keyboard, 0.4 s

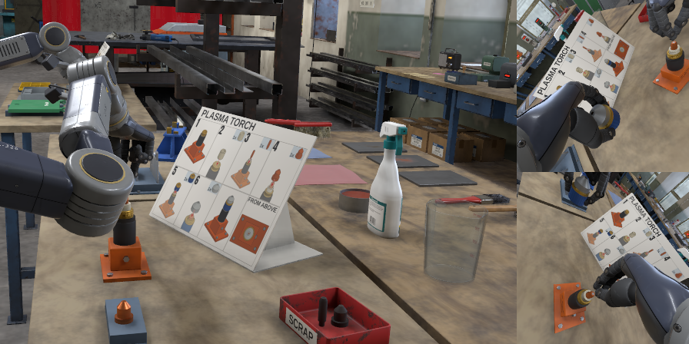R -243 339 1252, 2 100 5, 34 -5 94, 0, tips 15 42 124, 24 51 125, 6 51 125, -10 41 61, -21 41 55. L -330 308 1478, 1 100 0, -100 1 7, 35, tips 16 -20 124, 24 -70 125, 7 -69 126, -11 -43 56, -22 -42 51. Base. Camera 527, 1 25 97, 100 -4 0

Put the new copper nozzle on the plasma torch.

R> d12 f2 s65 e2 z28 thumb 0 -22 1 index 2 21 1 middle 0 22 1 ring 0 -1 4 little -1 1 3 L> x15
